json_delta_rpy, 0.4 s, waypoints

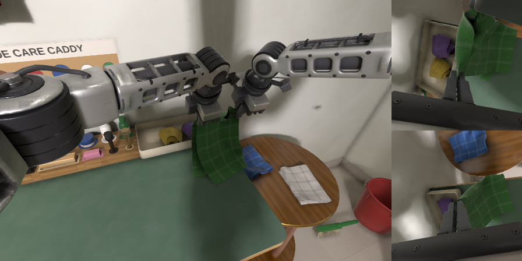R 601 -233 951, 43 7 -90, -89 -14 -44, 4. L 582 -109 950, 44 -1 -90, -88 -18 -43, 4. Base. Head -10 37. Camera 126 -15 1264, 79 -14 -60, -17 -98 0

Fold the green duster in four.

{"right": {"position": {"x": 7.6, "y": -6.0, "z": -14.4}, "rotation": {"roll": 0.3, "pitch": -1.1, "yaw": 0.0}, "grip": 0.05}, "left": {"position": {"x": 7.0, "y": -4.7, "z": -14.9}, "rotation": {"roll": -0.2, "pitch": -1.1, "yaw": 0.0}, "grip": 0.05}}
